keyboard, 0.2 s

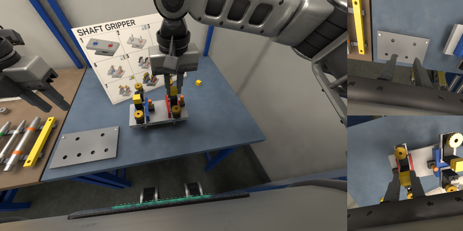R 0 248 275, 0 100 0, -98 0 -18, 22. L -313 239 202, 0 100 0, 99 0 12, 36. Base. Head -6 54. Camera 426, 0 81 58, 100 0 0

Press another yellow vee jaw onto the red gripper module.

R> f1 w1 x10
